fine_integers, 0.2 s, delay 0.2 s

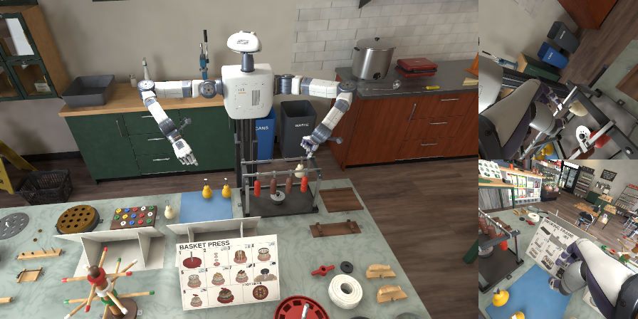R 463 -315 357, 1 39 -92, 94 30 14, 17, tips 15 22 124, 16 65 124, 6 43 73, -10 40 65, -21 39 59. L 425 281 323, 2 -26 -97, 98 -18 7, 17, tips 15 -24 124, 15 -69 126, 7 -43 70, -10 -40 63, -22 -39 57. Base. Camera 1625 -167 1274, -78 5 -62, 9 100 -3
46345,-31469,35745,-16623,-23480,-4881,1707,1503,2205,12366,1567,6511,12410,588,4314,7341,-989,4034,6534,-2145,3902,5916,42468,28103,32281,22467,18645,-2144,1728,1486,-2405,12410,1486,-6922,12556,669,-4343,7031,-1009,-4017,6293,-2156,-3891,5707,0,0,0

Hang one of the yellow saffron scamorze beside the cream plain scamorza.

45151,-25179,27862,-13941,-24455,-3716,1560,1532,2489,12394,1500,6885,12548,593,4329,7386,-986,4007,6586,-2156,3948,5965,46684,29748,33402,24605,14918,-180,1700,1471,-2418,12409,1562,-6963,12561,570,-4343,7308,-1006,-4013,6605,-2056,-3891,5907,2,1,-2
